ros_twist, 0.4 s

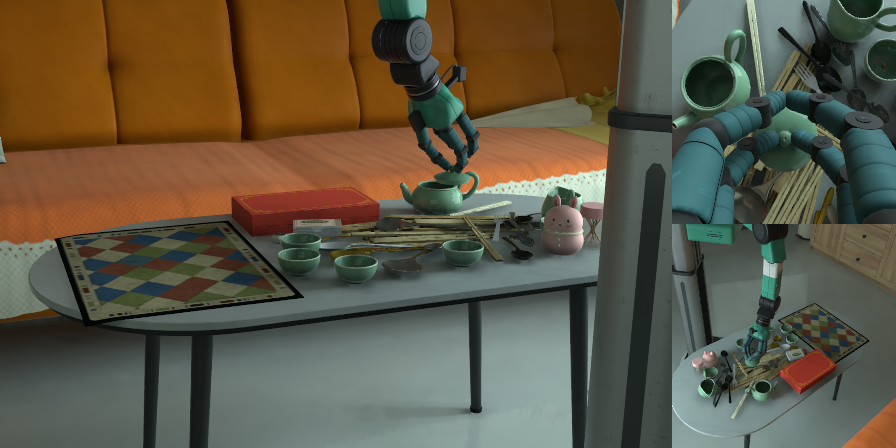R 288 -429 130, -23 -51 -83, -92 40 0, 0, tips 18 -4 146, 18 8 146, -18 13 147, -18 -12 147. Camera -218 1185 481, 40 -88 -27, -91 -42 0

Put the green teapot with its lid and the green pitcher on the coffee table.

twist: {linear: {x: 0.013, y: -0.014, z: 0.004}, angular: {x: 0.01, y: -0.01, z: -0.03}}
gripper: {position: 0.000}
thumb: {thumb_x: 0.000, thumb_y: 0.000, thumb_z: 0.000}
index: {index_x: 0.000, index_y: 0.000, index_z: 0.000}
middle: {middle_x: 0.000, middle_y: 0.000, middle_z: 0.000}
ring: {ring_x: 0.000, ring_y: 0.000, ring_z: 0.000}
